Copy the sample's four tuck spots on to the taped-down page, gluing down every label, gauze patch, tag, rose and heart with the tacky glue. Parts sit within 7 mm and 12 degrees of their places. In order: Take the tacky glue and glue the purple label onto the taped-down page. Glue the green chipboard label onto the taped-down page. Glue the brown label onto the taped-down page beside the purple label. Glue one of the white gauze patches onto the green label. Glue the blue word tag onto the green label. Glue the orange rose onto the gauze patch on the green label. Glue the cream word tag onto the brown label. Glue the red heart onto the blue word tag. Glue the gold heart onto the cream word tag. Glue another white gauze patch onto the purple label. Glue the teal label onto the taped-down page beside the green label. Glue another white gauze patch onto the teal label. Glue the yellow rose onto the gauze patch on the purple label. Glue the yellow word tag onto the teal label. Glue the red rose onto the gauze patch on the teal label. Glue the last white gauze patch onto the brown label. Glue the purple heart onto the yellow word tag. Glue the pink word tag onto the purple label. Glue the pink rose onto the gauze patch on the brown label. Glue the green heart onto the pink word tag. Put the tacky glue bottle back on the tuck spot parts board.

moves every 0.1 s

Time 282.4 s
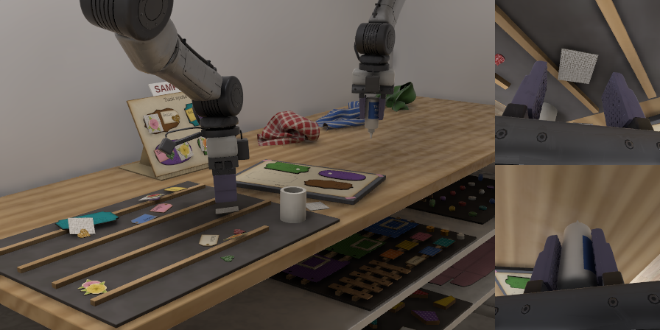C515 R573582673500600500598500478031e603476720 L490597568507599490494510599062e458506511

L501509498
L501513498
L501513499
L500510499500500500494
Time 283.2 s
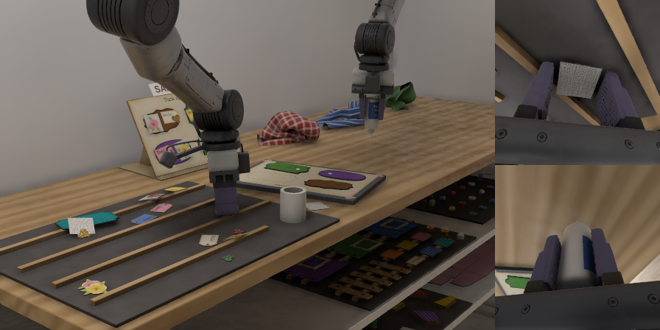C515 R573582673500600500598500478031e603476720 L490603568507599490494511599050e460508513

L500501500500500500497
hold
L500501501500500500497
hold
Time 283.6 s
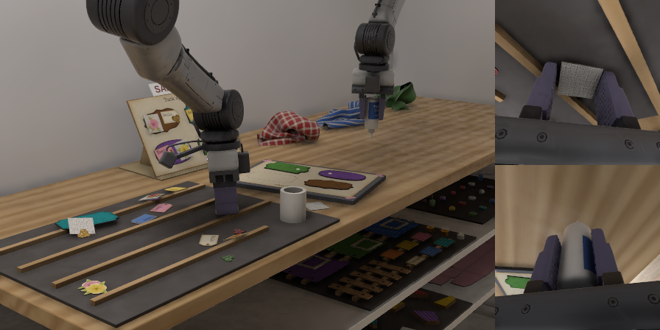C515 R573582673500600500598500478031e603476720 L490603567508599489494511599044e460508513

L500501501500500500497
L500501501
L500501501500500500497
hold
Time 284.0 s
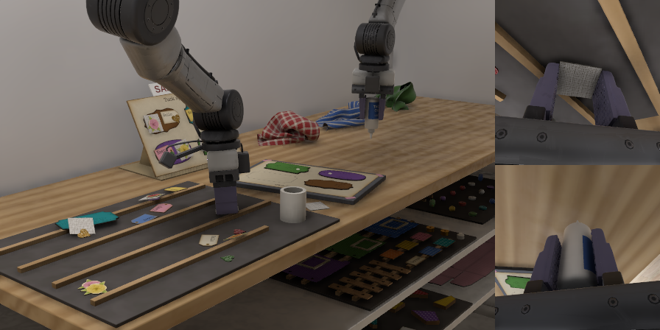C515 R573582673500600500598500478031e603476720 L490603567508599489494511599040e460508513

L500501501501500500497
hold
L500499501
L500494501
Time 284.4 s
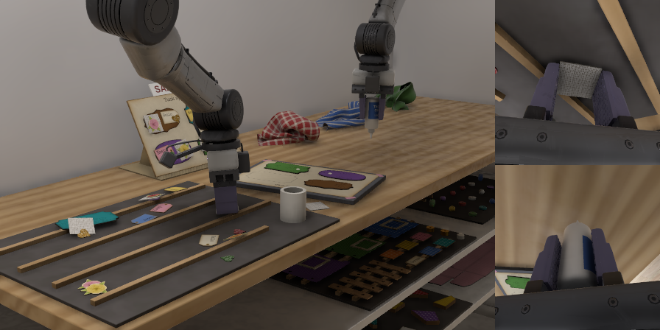C515 R573582673500600500598500478031e603476720 L490603568508599490494511599040e459508513

L500487501
L500481500
L500483500
hold
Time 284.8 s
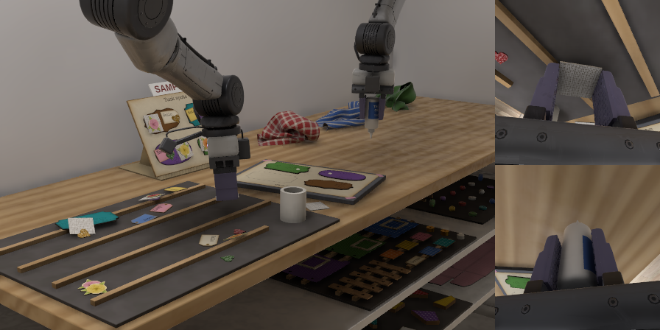C515 R573582673500600500598500478031e603476720 L490596568508599490495511599040e458506511

L500498500
hold
hold
L504494508500497501500
L511488520500493502500e505507510
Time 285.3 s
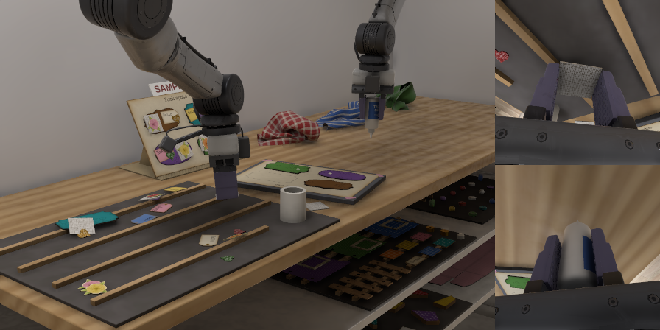C515 R573582673500600500598500478031e603476720 L490596568507599490493511599040e458506511

L521487538500487503500e514518522
L528490552500484505500e524526534
L534494559500482505500
L534497560500481505500
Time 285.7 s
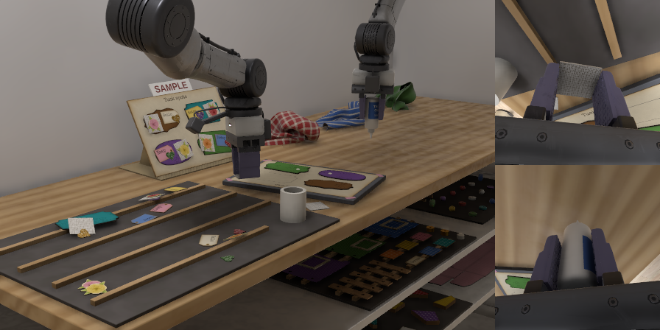C515 R573581673500600500598500478031e603476720 L501591587504600491472509596040e466515523

L533500559500481505500
L533501560501481505500
L534503560502481505500
L533506559502481504500
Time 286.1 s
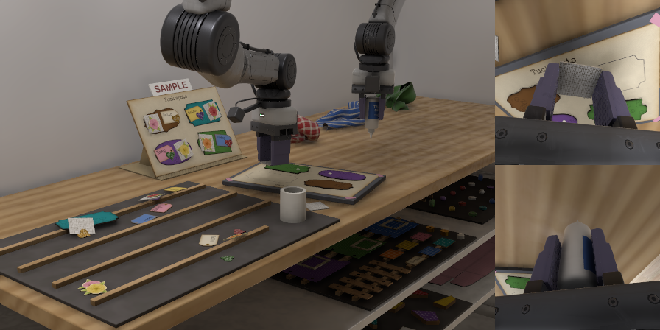C515 R573582673500600500598500478031e603476720 L514592612499600492447506584040e484524543

L532511557502482504500
L529514553502483504500
L522516538501487503500
L512516521501491502500
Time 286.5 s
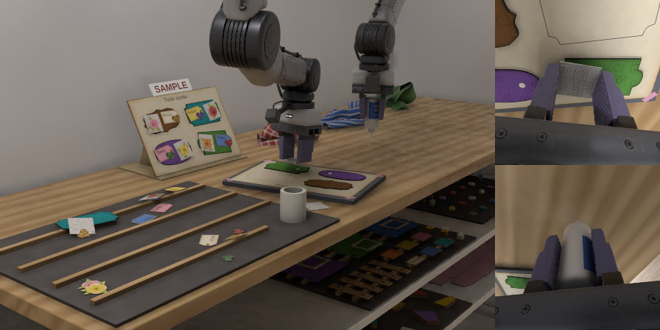C515 R573581673500600500598500478031e603476720 L526597633496600494428501570040e500525563

L503514507
L501510502
L500507500
L500504500
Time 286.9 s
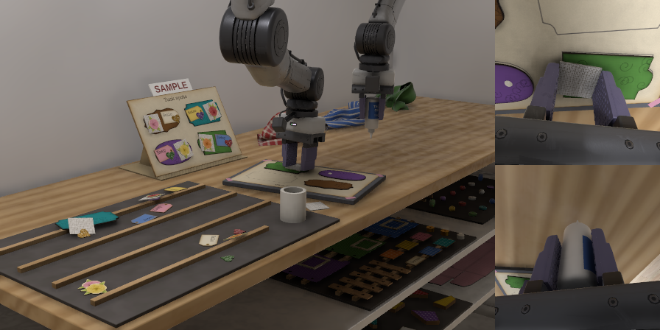C515 R573581673500600500598500478031e603476720 L527602635495600494426500567040e503524567

hold
L500502500
hold
hold
L500500500
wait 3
R500500500500500500507 L500500500500500500516
hold
hold
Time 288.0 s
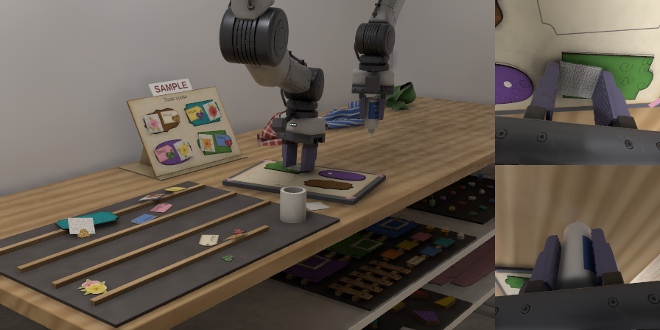C515 R573582673500600500598500478031e603476720 L527602635495600494426500567040e503524567

hold
hold
hold
R496499498 L500498500
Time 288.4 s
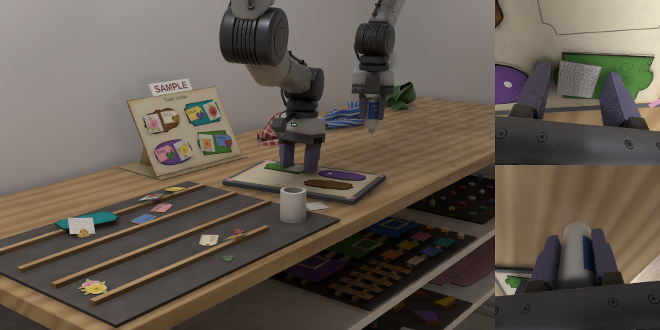C515 R573582673500600500598500478031e603476720 L527602635495600494426500567056e503524567

R487497493 L500494500
R472495485 L497489497500498500500
R456496476 L491485491500492500500
R443498470 L481484480501485501500
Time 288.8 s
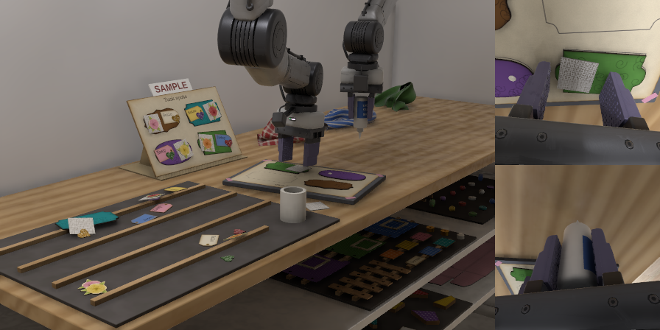C515 R563580667500600500598500478031e597481719 L526598634495600494423500564056e501525564

R439500466 L467485466502477501500
R439502466e450534485 L456487455502470501500
R439504466e447532482 L451491450502467501500
R440505468 L451494450502467501500
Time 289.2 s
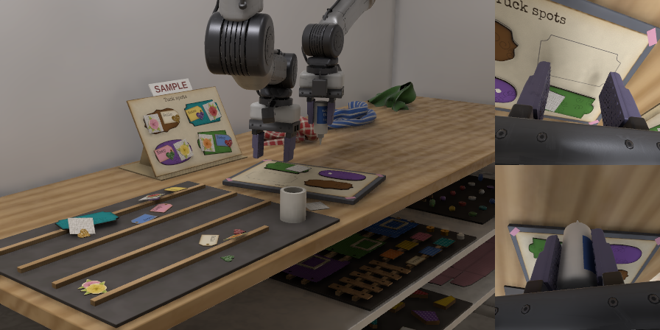C515 R538581654500600500598500478031e577495713 L510592617496600495405498530056e496525542

R442508469 L451496450502467500500
R449510472 L451497449502467500500
R464512481 L451499450502468501500
R481513489 L452501450502468501500
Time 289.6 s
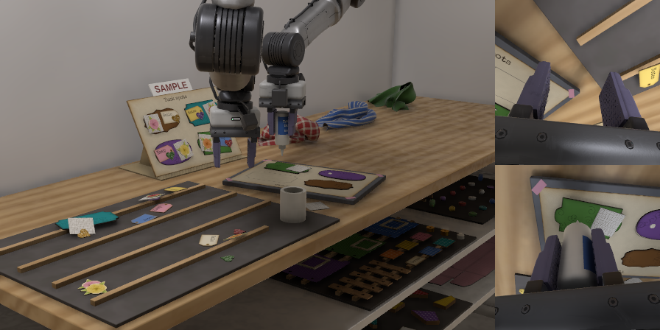C515 R517585642500600500598500478031e560505703 L490591597498600497401497484056e493521520

R494515496 L452502451502468500500
R499513499 L451503451502467500500
L451505451501467500500
R500499501 L453507451501468500500
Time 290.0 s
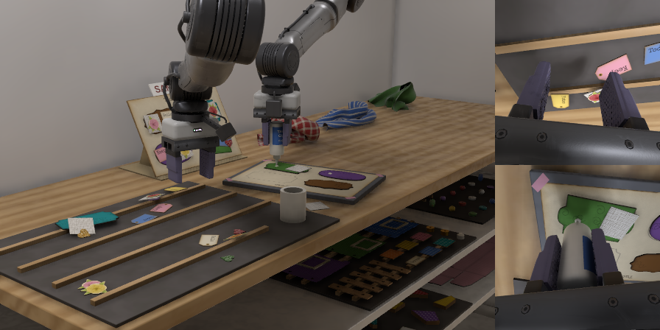C515 R516589641500600500598500478031e559507701 L471592577499600499419498441056e492514505

R500493500 L454510452501469500500
R501485501 L459513458501472500500
R502477503 L472515472501479500500
R503475504 L485512485501488500500
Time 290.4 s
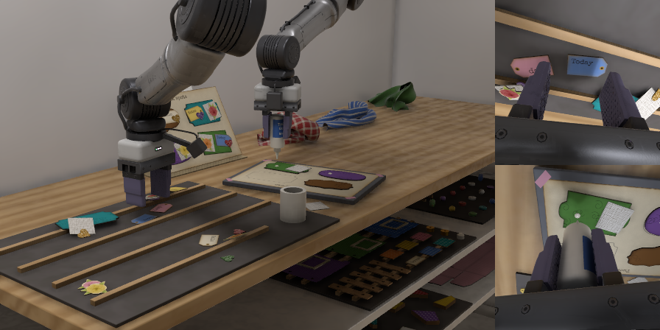C515 R516584642500600500598500478031e559505703 L454597560500600500447500415056e491510499

R502484502 L495507495500495500500
L498502498
hold
L501500500500500500500
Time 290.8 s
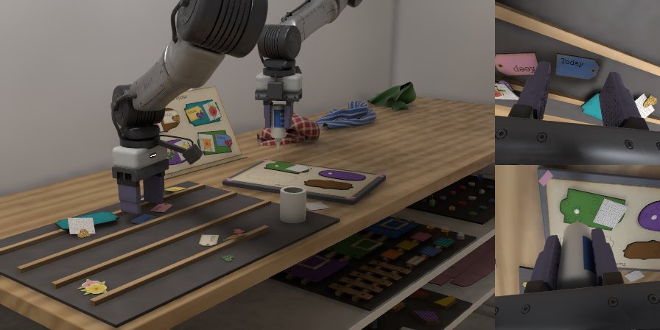C515 R516580642500600500598500478031e560504705 L453598559500600500451500413056e491510499

R505493505500500500504 L501502500
R518474517e516481522 L500506500
R532460531 L501510501
R542461542 L501512502
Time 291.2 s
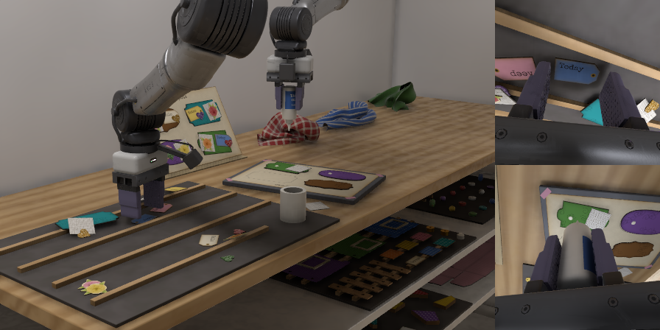C515 R525569651500600500598500478031e566497712 L453601559500600500451500413056e491511501

R549471546 L501512501
R552480548 L500509500
R545487542 L500506500
R525494524
